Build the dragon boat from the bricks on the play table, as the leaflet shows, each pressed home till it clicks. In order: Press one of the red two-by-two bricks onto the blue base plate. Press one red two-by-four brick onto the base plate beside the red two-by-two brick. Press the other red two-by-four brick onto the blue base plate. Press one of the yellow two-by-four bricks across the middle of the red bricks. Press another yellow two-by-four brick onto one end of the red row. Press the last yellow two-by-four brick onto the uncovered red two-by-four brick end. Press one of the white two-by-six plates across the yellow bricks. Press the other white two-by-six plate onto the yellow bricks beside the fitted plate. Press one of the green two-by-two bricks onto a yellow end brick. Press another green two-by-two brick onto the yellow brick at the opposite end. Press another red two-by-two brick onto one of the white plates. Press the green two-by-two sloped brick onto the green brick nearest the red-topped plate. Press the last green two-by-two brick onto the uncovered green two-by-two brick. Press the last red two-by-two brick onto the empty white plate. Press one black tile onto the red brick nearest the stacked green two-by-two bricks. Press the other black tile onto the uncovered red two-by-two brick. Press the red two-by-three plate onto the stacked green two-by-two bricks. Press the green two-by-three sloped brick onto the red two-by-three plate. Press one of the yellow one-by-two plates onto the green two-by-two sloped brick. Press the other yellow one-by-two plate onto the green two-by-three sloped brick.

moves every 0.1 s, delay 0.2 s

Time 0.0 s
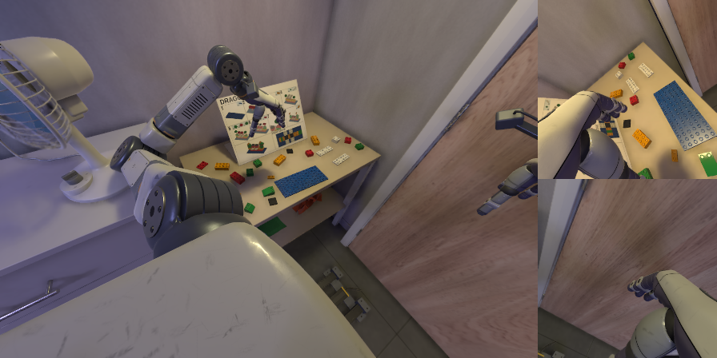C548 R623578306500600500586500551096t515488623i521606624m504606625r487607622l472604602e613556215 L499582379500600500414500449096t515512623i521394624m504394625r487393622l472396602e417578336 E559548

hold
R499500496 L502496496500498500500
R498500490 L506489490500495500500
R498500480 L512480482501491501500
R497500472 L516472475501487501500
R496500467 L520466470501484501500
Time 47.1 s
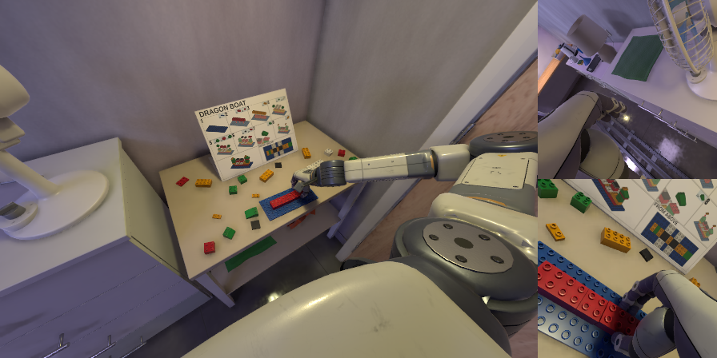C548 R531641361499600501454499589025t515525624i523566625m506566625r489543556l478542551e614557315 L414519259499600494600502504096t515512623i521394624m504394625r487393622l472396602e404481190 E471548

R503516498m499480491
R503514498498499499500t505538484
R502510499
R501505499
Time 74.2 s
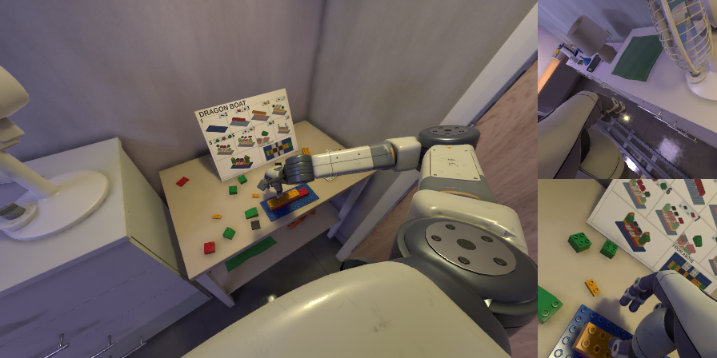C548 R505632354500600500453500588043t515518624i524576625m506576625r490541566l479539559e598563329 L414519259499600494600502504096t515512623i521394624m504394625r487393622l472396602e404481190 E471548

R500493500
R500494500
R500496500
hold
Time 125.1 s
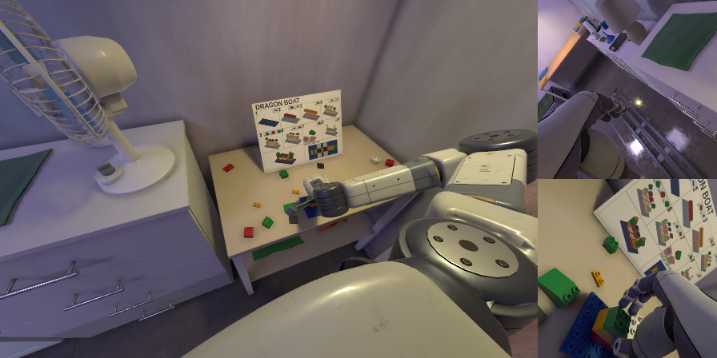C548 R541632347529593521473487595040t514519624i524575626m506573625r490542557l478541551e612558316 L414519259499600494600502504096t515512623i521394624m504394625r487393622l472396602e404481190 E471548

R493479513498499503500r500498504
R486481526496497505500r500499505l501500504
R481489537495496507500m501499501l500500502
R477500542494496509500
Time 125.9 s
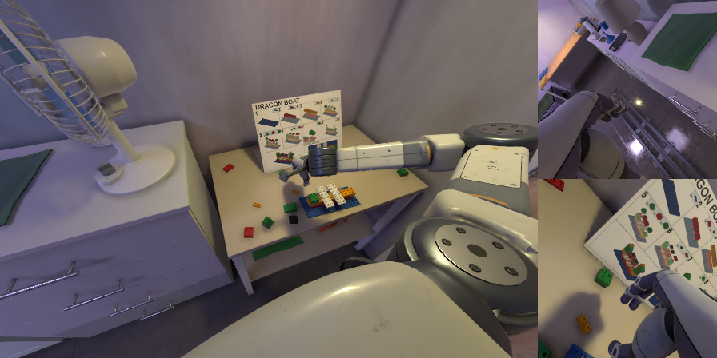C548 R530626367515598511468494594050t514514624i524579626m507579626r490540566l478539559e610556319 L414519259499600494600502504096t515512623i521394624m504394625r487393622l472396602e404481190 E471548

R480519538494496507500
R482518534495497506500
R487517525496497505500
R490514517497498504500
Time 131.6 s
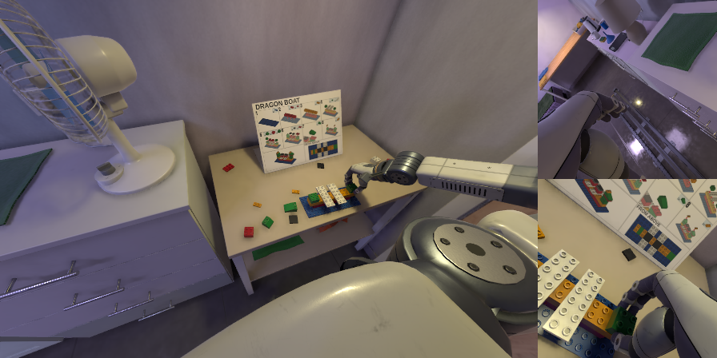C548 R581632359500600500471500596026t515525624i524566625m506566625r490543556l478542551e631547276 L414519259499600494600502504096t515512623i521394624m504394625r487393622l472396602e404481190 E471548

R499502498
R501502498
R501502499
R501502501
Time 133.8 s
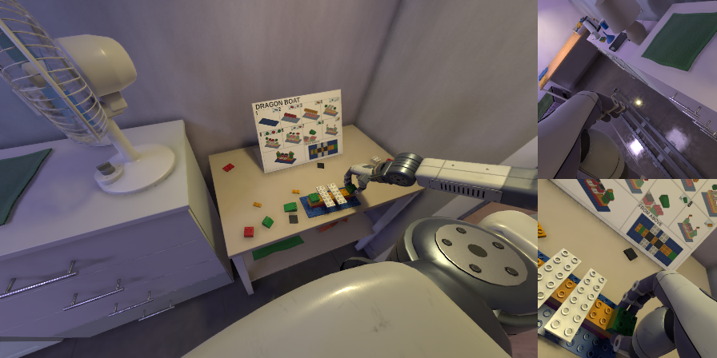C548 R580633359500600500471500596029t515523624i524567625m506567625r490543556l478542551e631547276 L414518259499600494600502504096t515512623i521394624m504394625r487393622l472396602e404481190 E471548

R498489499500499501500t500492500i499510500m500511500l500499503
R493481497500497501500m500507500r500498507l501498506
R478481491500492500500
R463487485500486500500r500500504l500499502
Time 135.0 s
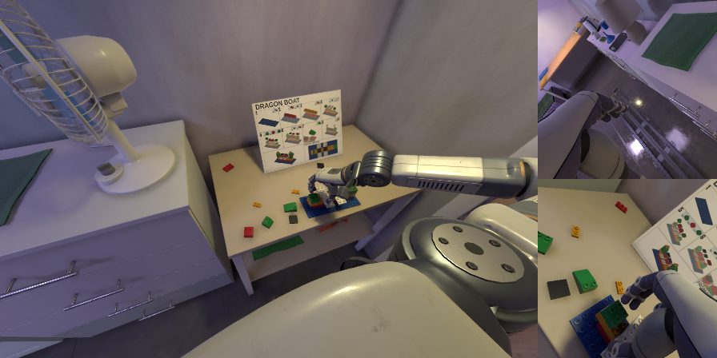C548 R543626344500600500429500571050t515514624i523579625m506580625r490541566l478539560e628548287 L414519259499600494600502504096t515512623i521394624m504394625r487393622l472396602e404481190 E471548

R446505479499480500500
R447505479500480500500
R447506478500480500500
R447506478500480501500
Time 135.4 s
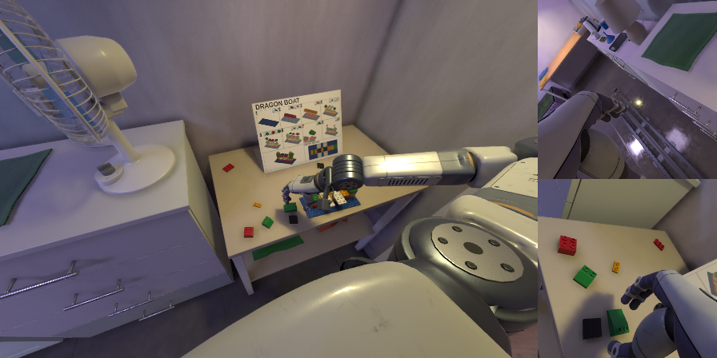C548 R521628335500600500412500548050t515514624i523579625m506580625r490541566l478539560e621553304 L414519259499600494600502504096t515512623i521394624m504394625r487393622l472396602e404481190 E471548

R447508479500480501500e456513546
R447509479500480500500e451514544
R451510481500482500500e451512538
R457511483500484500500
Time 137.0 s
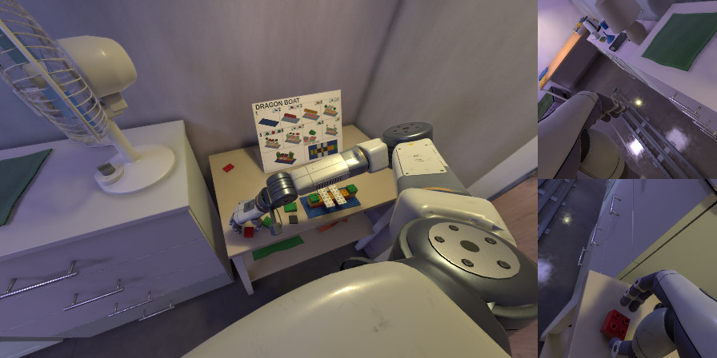C548 R483641319500600500400500498042t515518624i523575625m506575625r490541566l478539560e584567337 L414519259499600494600502504096t515512623i521394624m504394625r487393622l472396602e404481190 E471548

R500502500t500504500i500495500m500495500
Rt500504500i500495500m500495500
Rt500504500i500495500m500495500
Rt500501500i500495500m500495500
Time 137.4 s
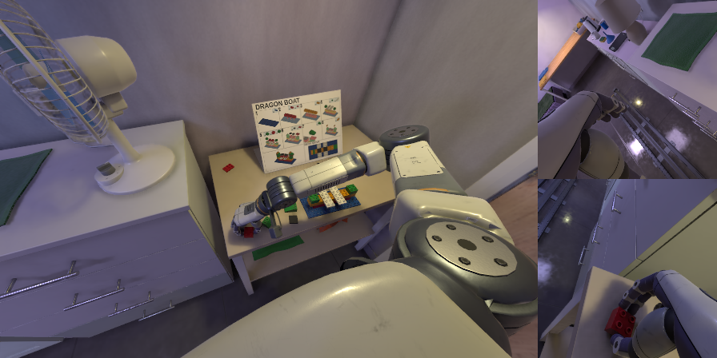C548 R482644319500600500400500498032t515523624i523569625m506569625r490541566l478539560e583569337 L414519259499600494600502504096t515512623i521394624m504394625r487393622l472396602e404481190 E471548

Rt500505499i500498499m500498499
Rt501516496i499495498m500494497r500500498l501500498
Rt502526492i499491497m499491496r500500497
Rt502526492i499489497m499489496l501500497
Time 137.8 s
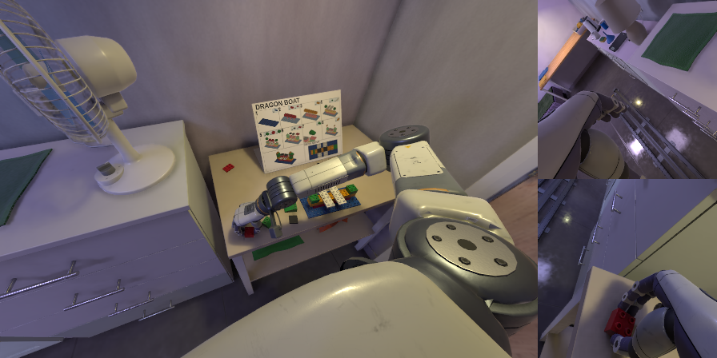C548 R482644319500600500400500498029t515523625i524566625m506567625r490541566l478539560e583569337 L414519259499600494600502504096t515512623i521394624m504394625r487393622l472396602e404481190 E471548

Rt502525492i499487496m499488495r500500497
Rm500487495r500500497l501500498
R501495501500501500500l501500498
R504486502500502500500r500500497l500500498
R512479506500506500500
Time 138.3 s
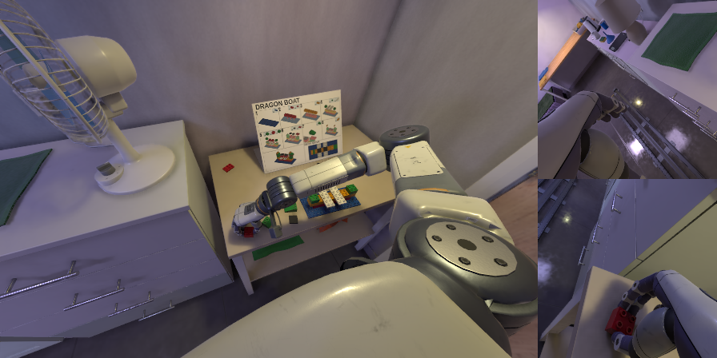C548 R482644319500600500400500498026t515526624i524566625m506567625r490541562l479539556e583569337 L414519259499600494600502504096t515512623i521394624m504394625r487393622l472396602e404481190 E471548

R523477510500512500500i498488497r500501497l500500498
R533479514500517500500
R537482516500519500500t503525492r500501498l500501498
R538484517500520500500
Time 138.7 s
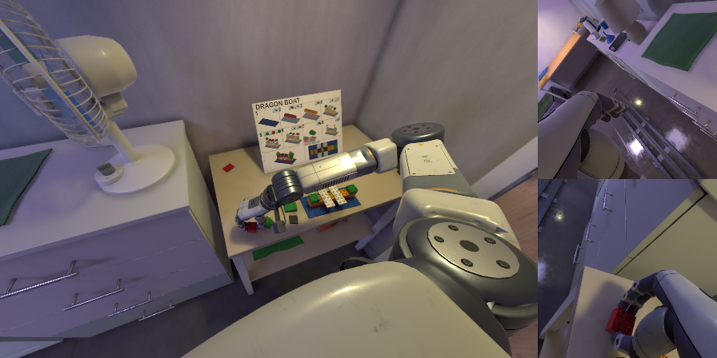C548 R487637321500600500400500507026t515525624i524566625m507567625r490541559l479539554e590565334 L414519259499600494600502504096t515512623i521394624m504394625r487393622l472396602e404481190 E471548

R538486517500521500500
R538488517500521500500r499501499l500501499
R539489517500520499500
R538489517500520499500
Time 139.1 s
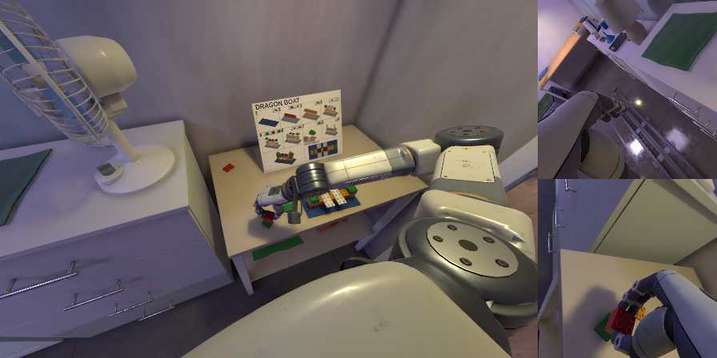C548 R502630328499600500406499534026t515525624i524566625m507567625r491541557l479540552e605560323 L414519259499600494600502504096t515512623i521394624m504394625r487393622l472396602e404481190 E471548

R538490518500520500500
R538492517500520500500
R539493518500520500500
R538493517500520500500
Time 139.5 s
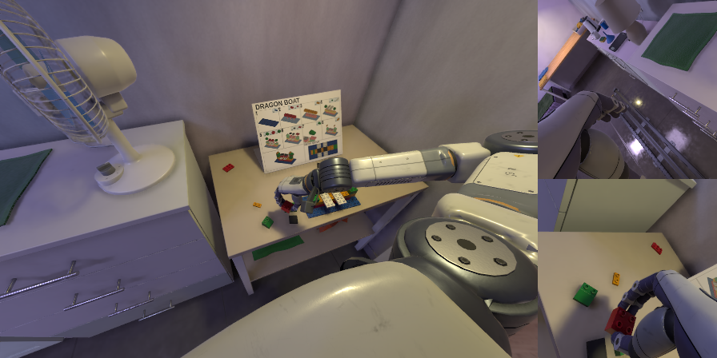C548 R518626335500600500419500559026t515525624i524566625m507567625r490542556l478541551e617555310 L414519259499600494600502504096t515512623i521394624m504394625r487393622l472396602e404481190 E471548

R538494517500520500500e514493472
R538496517500521499500e512495474
R537499517500520499500e509497478
R537502517500519500500
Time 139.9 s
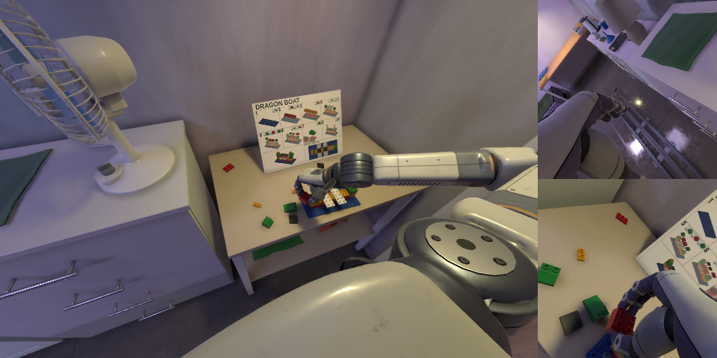C548 R534623342499600500440500580026t515525624i524566625m507567625r490542556l478541551e624550297 L414519259499600494600502504096t515512623i521394624m504394625r487393622l472396602e404481190 E471548

R534505515500518500500
R527509512500514500500
R518514508500510500500
R510513505500505499500
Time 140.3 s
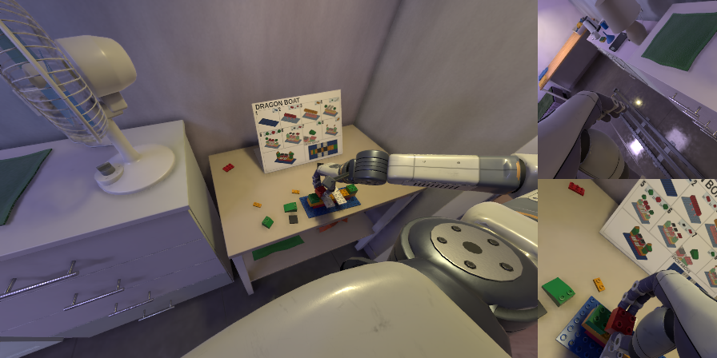C548 R548623349499600500463500593026t515525624i524566625m507567625r490542556l478541551e627548289 L414519259499600494600502504096t515512623i521394624m504394625r487393622l472396602e404481190 E471548

R504507502500502499500
hold
hold
hold
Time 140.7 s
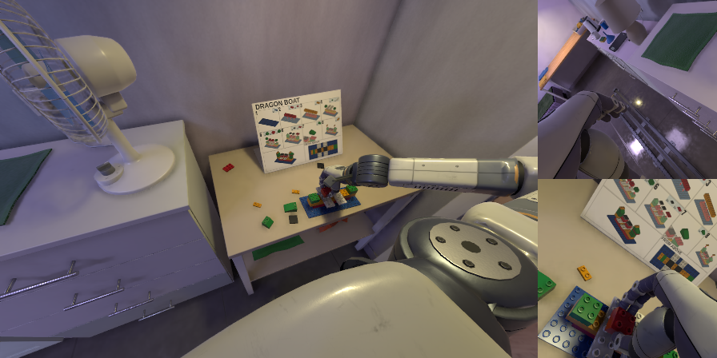C548 R553628351500600500472500596026t515525624i524566625m507567625r490542556l478541551e628548289 L414519259499600494600502504096t515512623i521394624m504394625r487393622l472396602e404481190 E471548

R499504500500501500500
R499507500
R499508500
R500505500
R500503501
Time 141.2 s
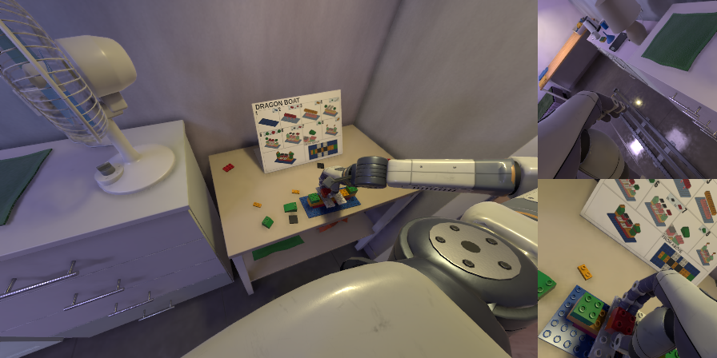C548 R553629351500600500473500596026t515525624i524566625m507567625r490542556l478541551e627548290 L414519259499600494600502504096t515512623i521394624m504394625r487393622l472396602e404481190 E471548

hold
hold
R502501500
R501501498
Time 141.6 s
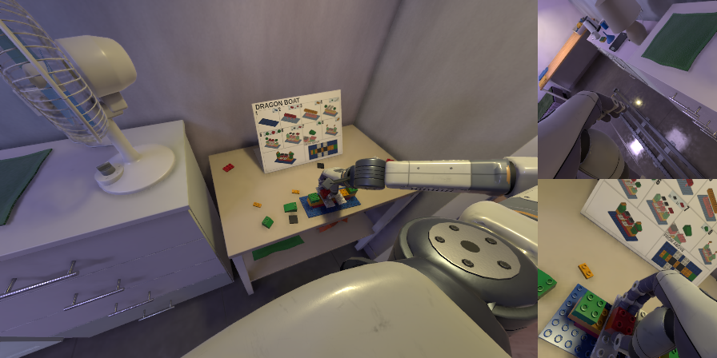C548 R553630352500600500473500596026t515525624i524566625m507566625r490542556l478541551e627548291 L414519259499600494600502504096t515512623i521394624m504394625r487393622l472396602e404481190 E471548

hold
R498500498
R498500500
R498501502
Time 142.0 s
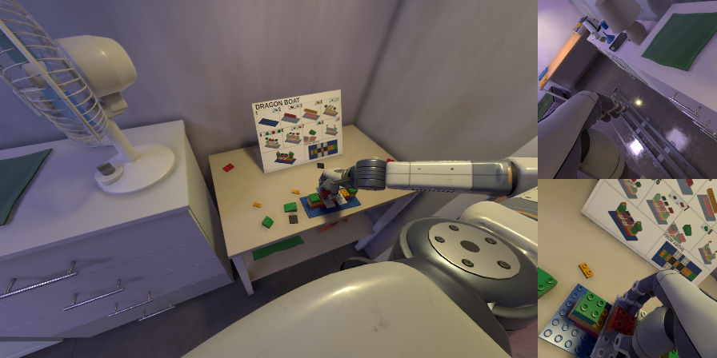C548 R553630351500600500473500596026t515525624i524566625m507566625r490542556l478541551e627548290 L414519259499600494600502504096t515512623i521394624m504394625r487393622l472396602e404481190 E471548

R500501503
R501501502
R501502500
R501505499
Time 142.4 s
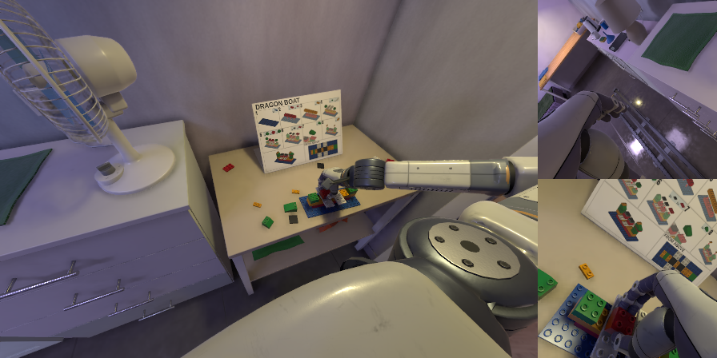C548 R553630352500600500473500596026t516525624i524566625m507566625r490542556l478541551e627548291 L414519259499600494600502504096t515512623i521394624m504394625r487393622l472396602e404481190 E471548

R502507498
R502510498
R502511498
R502510498
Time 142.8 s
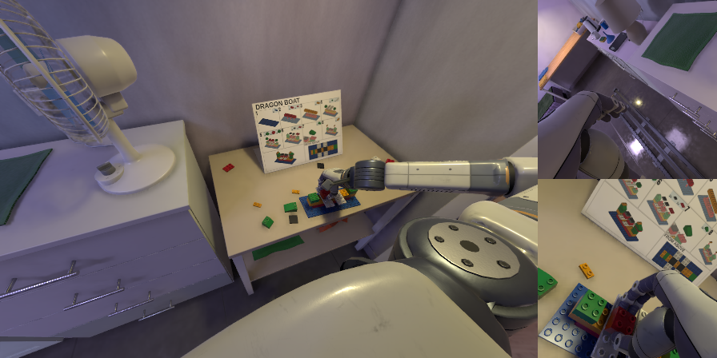C548 R553631351500600501473499596026t516526624i524566625m507566625r490542556l478541551e627548291 L414519259499600494600502504096t515512623i521394624m504394625r487393622l472396602e404481190 E471548

R502509499
R501506499
R501504499
R501504499
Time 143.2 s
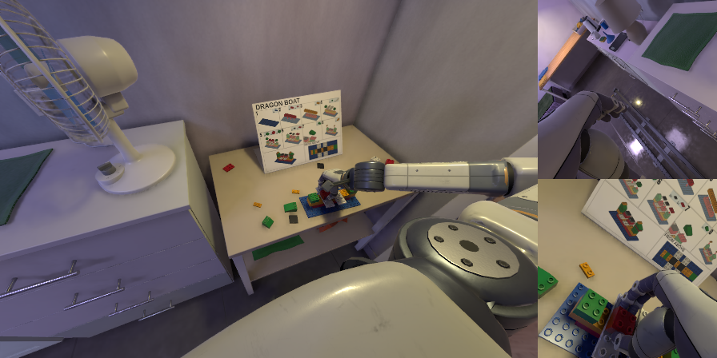C548 R553632352500600501473499596026t516526624i524566625m507566625r490542556l478541551e627548292 L414519259499600494600502504096t515512623i521394624m504394625r487393622l472396602e404481190 E471548

hold
R501504499
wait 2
R501503499t501513497i499494498m499494498
R501502499t500501500i500499500m500499500
R501501500t500498500i500502500m500502500
Rt500496500i500504500m500504500
R501500500t500490500i500511500m500510500r500499502l500499502
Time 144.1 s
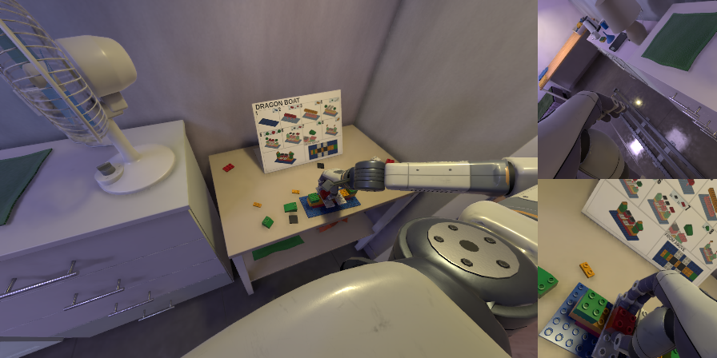C548 R553631351500600500473500596027t516525624i524568625m506567625r490542556l478541551e627548291 L414519259499600494600502504096t515512623i521394624m504394625r487393622l472396602e404481190 E471548

R500497499t500489500i500511500m500511500r500497503l500499504
R499489499500501500500t500493500m500508500r500499506l500499503
R495482498500502500500i500503500m500503500r500499504l501499505
R482483494500508500500r500500503
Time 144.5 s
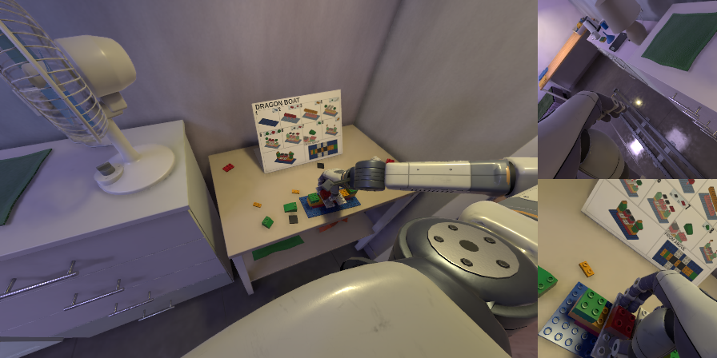C548 R553631351500600500473500596045t516516624i524577625m507576625r490541558l478540553e627548291 L414518259499600494600502504096t515512623i521394624m504394625r487393622l472396602e404481190 E471548

R469490488500513500500i500499500r500500502l501499504
R459498485500517500500r500500502
R456503484500519500500r500500502
R455506483500520500500r500500502
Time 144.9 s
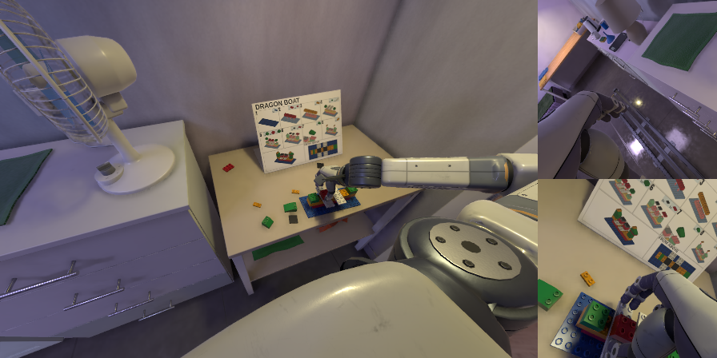C548 R547625349500600500483500599051t515514624i524580625m507580625r490540563l479539558e625550296 L414518259499600494600502504096t515512623i521394624m504394625r487393622l472396602e404481190 E471548

R456508483500519500500r500500502e444522566
R457509483500519500500e435522561
R456510483500520499500e428522556
R456512483499520499500
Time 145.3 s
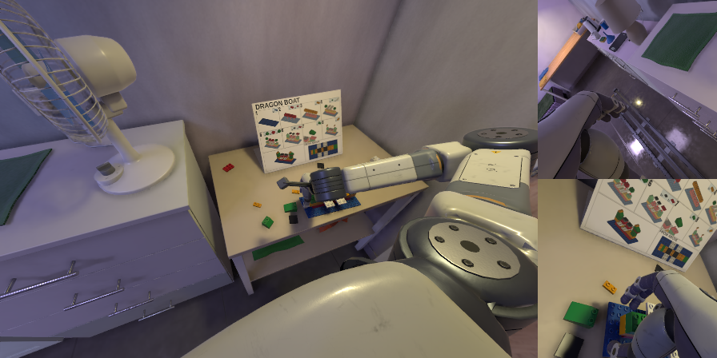C548 R529627341499600500510500600050t515514624i524579625m507580625r490540565l479539560e608558320 L414518259499600494600502504096t515512623i521394624m504394625r487393622l472396602e404481190 E471548

R457512484500519500500
R459513484500518500500
R463513485500516500500e440525513
R471512488499512500500e453512509
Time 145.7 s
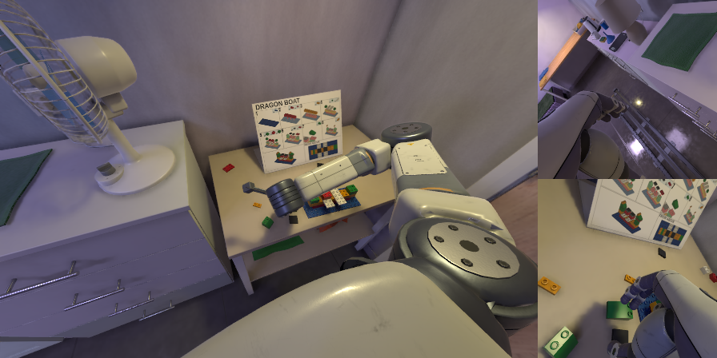C548 R512632335500600500536500593050t515514624i524579625m507580625r490540566l479539560e579569339 L414519259499600494600502504096t515512623i521394624m504394625r487393622l472396602e404481190 E471548

R480510492500508500500e466503506
R490505496500505500500e482500503
R497502499
hold
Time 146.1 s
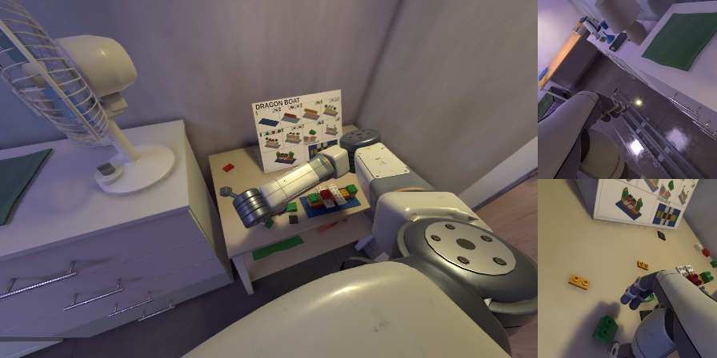C548 R500636330500600500552500585050t515514624i524579625m507580625r490540566l479539560e559575343 L414519259499600494600502504096t515512623i521394624m504394625r487393622l472396602e404481190 E471548

hold
hold
R499512500t500505500i500495500m500495500
R499522499
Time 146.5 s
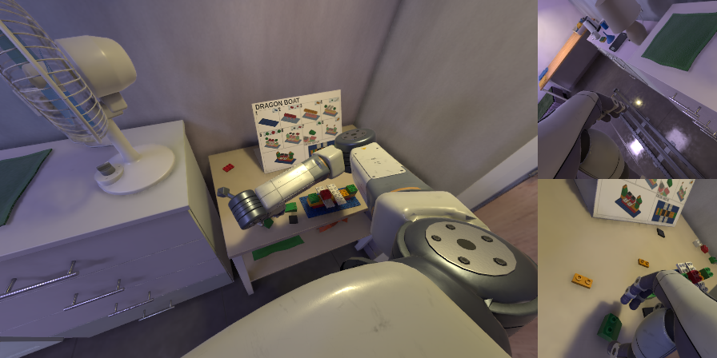C548 R499637330500600500554500584050t515514624i524579625m507580625r490540566l479539560e558575343 L414519259499600494600502504096t515512623i521394624m504394625r487393622l472396602e404481190 E471548

R500523499t499505500i500495500m500495500
R500516500500499500500t499504500i500495500m500495500
R500508500t500504500i500495500m500495500
Ri500495500m500495500
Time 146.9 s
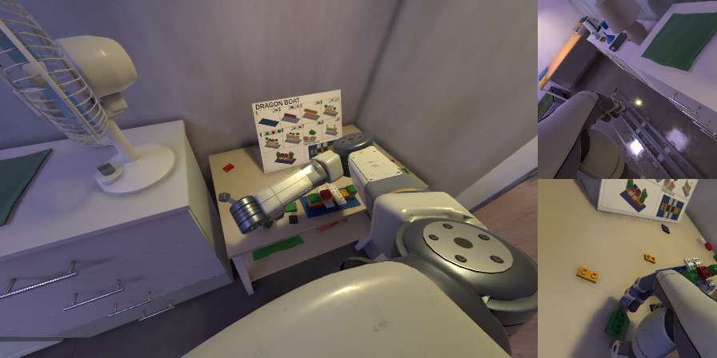C548 R499643329500600500554500584041t515518624i524574625m507575625r490540566l479539560e557578342 L414519259499600494600502504096t515512623i521394624m504394625r487393622l472396602e404481190 E471548

Rt500504500i500495500m500495500
Rt500504500i500495500m500495500
Rt500504500i500495500m500495500
Ri499498499m500498499
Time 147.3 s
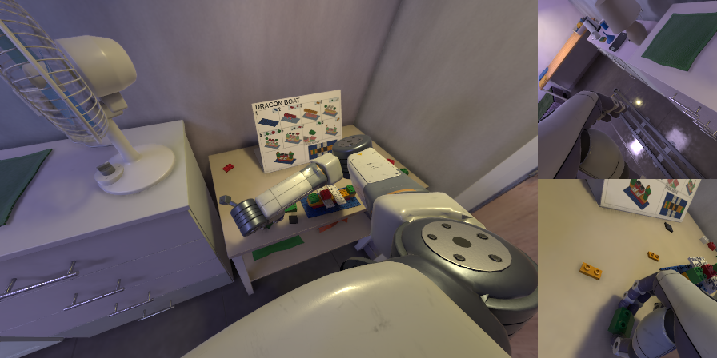C548 R499645329500600500553500585031t515522624i524568625m507569625r490540566l479539560e557579342 L414519259499600494600502504096t515512623i521394624m504394625r487393622l472396602e404481190 E471548

Rt501514497i499494498m499495498r500501498l500501498
Rt502524493i498490497m499491496r500500497l501500497
Rt502526492i499488497m499489496l501500497
Rt502526492i498486496m500487495r500500497l501501497
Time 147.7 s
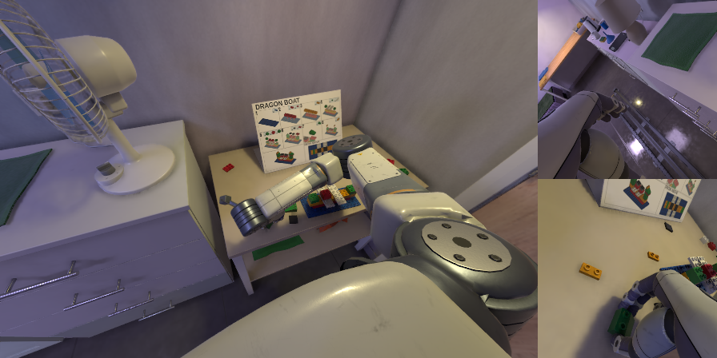C548 R499645329500600500553500585027t515524624i524566625m506566625r490540565l479539559e557579342 L414519259499600494600502504096t515512623i521394624m504394625r487393622l472396602e404481190 E471548

Rr500500497l501500497
R502497501l500500498
R505490502500498500500r500500497l500500498
R511485505500493500500e517483503
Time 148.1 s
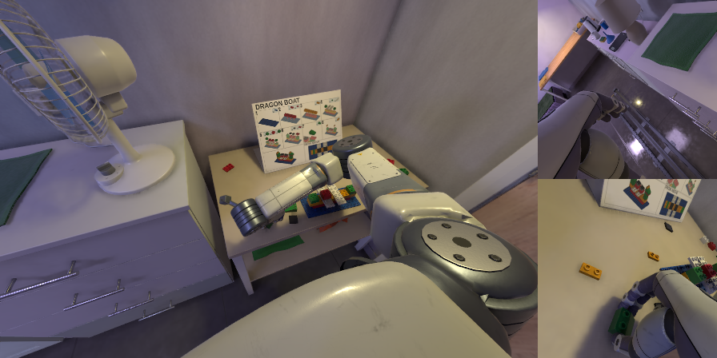C548 R499645329500600500553500585026t515525624i523566625m507566625r490540561l479540555e557579342 L414519259499600494600502504096t515512623i521394624m504394625r487393622l472396602e404481190 E471548

R521483509500488500500r500501497l500501498e532476501
R529483512500484500500e546473496
R533482514500482500500e555471490
R533482515500482500500t503526492r500501499l500501499
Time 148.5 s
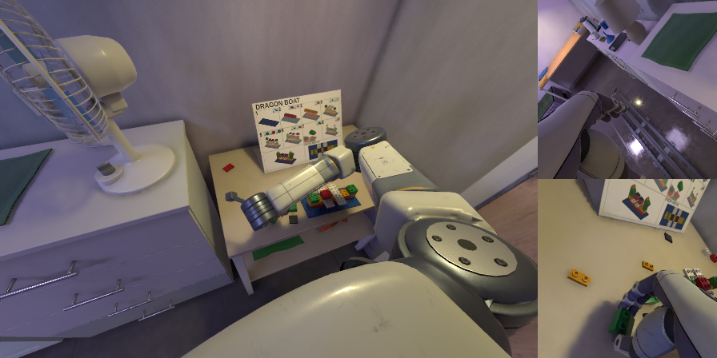C548 R505639332500600500543500590026t515525624i523565625m507566625r490540558l479540553e564574342 L414519259499600494600502504096t515512623i521394624m504394625r487393622l472396602e404481190 E471548

R533482514500482500500
R533482514500481500500
R533483514500481500500r499501499l500501499
R533485514500481500500
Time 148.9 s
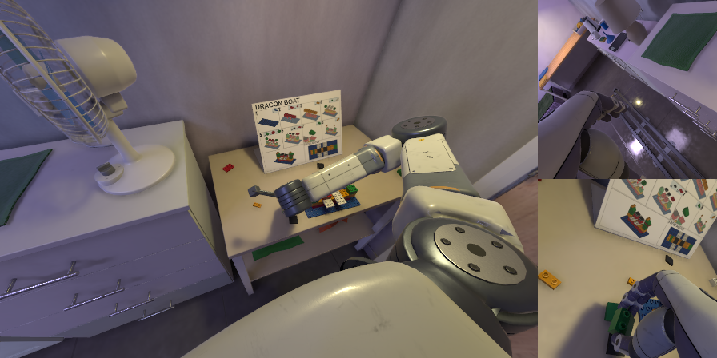C548 R518632338500600500519500598026t515525624i523565625m507566625r490541557l478541552e587563336 L414519259499600494600502504096t515512623i521394624m504394625r487393622l472396602e404481190 E471548

R534486514500481500500
R532488514500482500500
R529491513500484500500
R524497511500486501500
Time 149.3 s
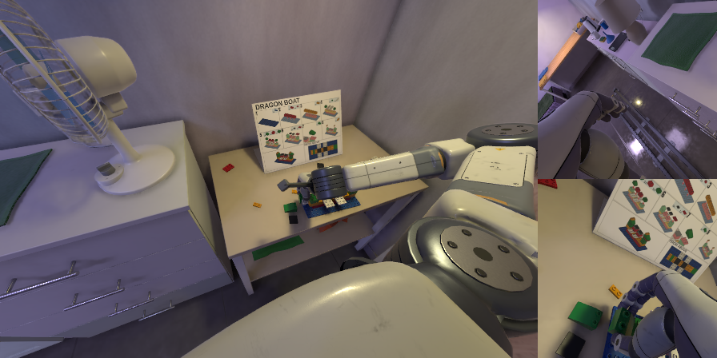C548 R531626344500600500492500600026t515525624i523565625m507566625r490542556l478542551e612555317 L414519259499600494600502504096t515512623i521394624m504394625r487393622l472396602e404481190 E471548

R518503508501490501500
R511506505501494500500
hold
hold
